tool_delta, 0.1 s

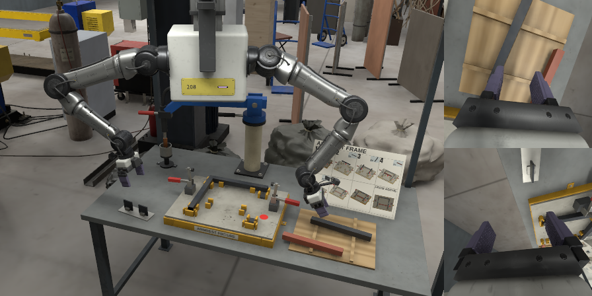R -375 919 1484, 19 98 -9, 41 0 91, 94. L 428 1018 1398, 50 86 -11, -22 0 -98, 51. Base. Camera 1157, 0 46 89, 100 0 0

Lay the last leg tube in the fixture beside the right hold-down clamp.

R500500500 L547493529492504514500
